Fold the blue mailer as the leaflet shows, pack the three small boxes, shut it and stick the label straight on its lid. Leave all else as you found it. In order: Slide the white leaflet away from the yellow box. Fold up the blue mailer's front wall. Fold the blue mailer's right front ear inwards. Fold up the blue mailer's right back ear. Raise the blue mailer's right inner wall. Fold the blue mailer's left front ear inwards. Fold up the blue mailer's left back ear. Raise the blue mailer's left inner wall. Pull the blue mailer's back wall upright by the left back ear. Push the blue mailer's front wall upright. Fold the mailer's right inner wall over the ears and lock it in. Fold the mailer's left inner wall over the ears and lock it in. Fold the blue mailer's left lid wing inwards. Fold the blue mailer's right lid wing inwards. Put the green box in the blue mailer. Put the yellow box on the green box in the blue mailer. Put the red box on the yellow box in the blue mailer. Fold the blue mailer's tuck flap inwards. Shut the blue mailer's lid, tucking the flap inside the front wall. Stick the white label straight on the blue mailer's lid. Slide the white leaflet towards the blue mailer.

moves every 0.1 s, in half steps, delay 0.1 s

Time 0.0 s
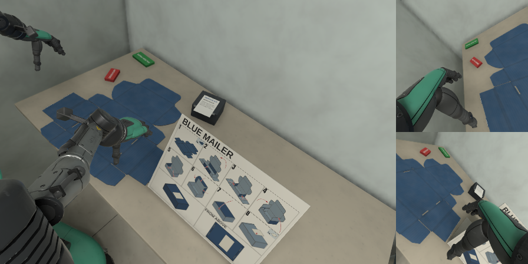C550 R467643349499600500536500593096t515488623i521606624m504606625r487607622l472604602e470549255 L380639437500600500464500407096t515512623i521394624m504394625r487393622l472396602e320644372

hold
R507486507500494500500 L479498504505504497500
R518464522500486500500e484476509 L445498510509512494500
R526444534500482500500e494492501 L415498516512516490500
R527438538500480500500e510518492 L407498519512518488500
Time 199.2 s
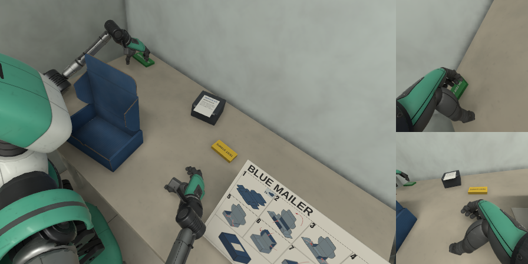C550 R506676343448567553571499570080t515499624i521594625m504594625r487595622l472594607e480627225 L446676503486596522414499449080t515501624i521406626m504406625r488405622l472406607e374670437

L500504500
hold
Lt500502500i499498500m500508499r500503500
Lt500506500i497494500m500532487r500520496l501510503
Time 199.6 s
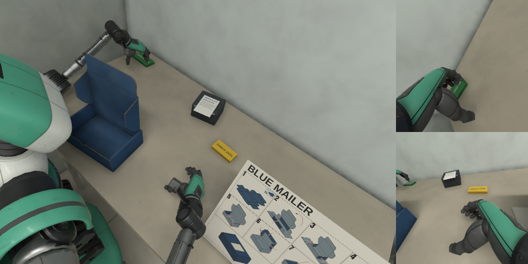C550 R506677343448567553571499570080t515499624i521594625m504594625r487595622l472594607e480627225 L446676503485596522414498449080t515501624i521406626m504406625r488405622l472406607e374670437

R500500500 Lt500509499i495491499m501543469r501544478l505539497
Lt500509499i495492498m502536459r502547455l507554473
Lm502518469r502529453l504539452
Lm501505485r501509474l500512460
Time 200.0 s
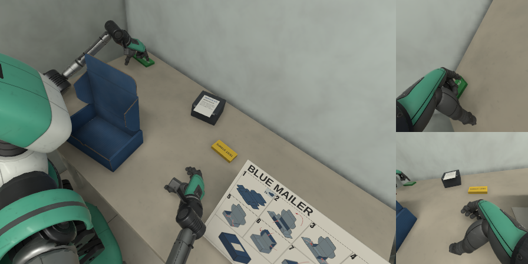C550 R506677343448567553571499570080t515499624i521594625m504594625r487595622l472594607e480627225 L446676503485596522414498449072t515511623i516395624m505454588r489457586l479458592e374670437

Lm500502493l499499480
Lm500500494r500500498l501499496
L500500510500498500500t500492501i500503501r500500495l501499497
L496494544504488501500t500491501i500504501
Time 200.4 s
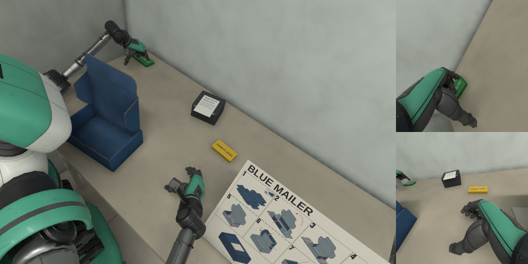C550 R506677343448567553571499570080t515499624i521594625m504594625r487595622l472594607e480627225 L446676503485596522414498449071t515512623i515394624m506457577r490460570l478462562e374670437

L491488576506478501500t500493501i500504501
L488486591508474502500i500506501
L490486594510474502500t500495501i500506502
L490484594510472502500t500499500i500501500
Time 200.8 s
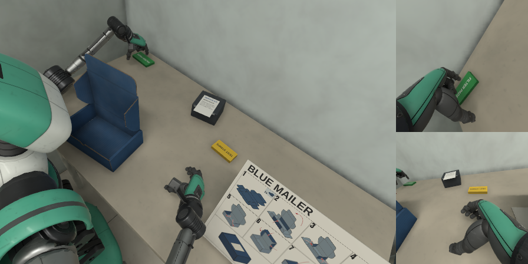C550 R506677343448567553571499570080t515499624i521594625m504594625r487595622l472594607e480627225 L445675515482596522420499439060t515503624i515400625m506456574r490460566l479461560e380664438

L492486584510474502500t500498500i500502500
L494490550t500493501i500508501m500500498r500499498l500500499
L499496518t500484501i500514501m500500497r500500497l500500497
Lt501478500i501518500m500500497r500500497l501500497
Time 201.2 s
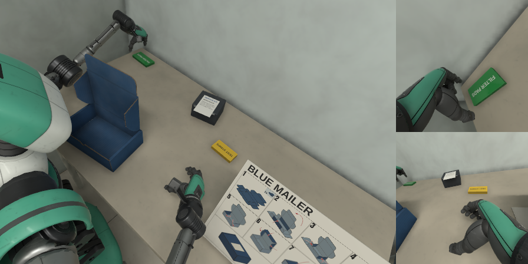C550 R506677343448567553571499570080t515499624i521594625m504594625r487595622l472594607e480627225 L444672531477594523431501428051t515499625i515409628m506456574r490460566l479461559e390652439

Lt501485500i501511499m500500497r500500497
Lt500517499i500480497m500500503r500500502l500500502
Li499478497m500500502r500500502l500500502
Li499482497m500500503r500500502
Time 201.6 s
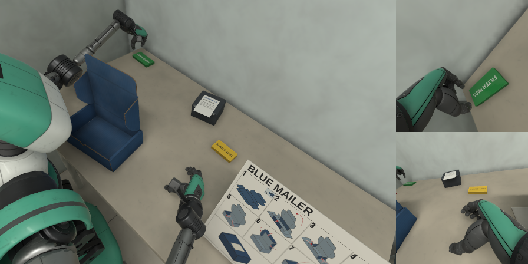C550 R506677343448567553571500570080t515499624i521594625m504594625r487595622l472594607e480627225 L444672531477594524431502428031t516485626i516422628m506456571r490460563l479461557e389653439

L502508498t500501499i500496498r500500502l500500501
L515526497t500498499i500505499
L526542493t500496500i500504500
L530548494t500495500i500506500
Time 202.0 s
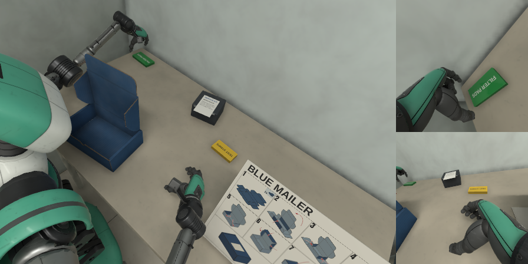C550 R506677343448567553571499570080t515499624i521594625m504594625r487595622l472594607e480627225 L444674531477594524431502428052t515499624i515407625m506456574r490460566l478461559e390653439

L522546494t500493500i500507500r500499500
L515542495t500499500i500501500
L509538498t500499500i499500500
L504534499i500499500
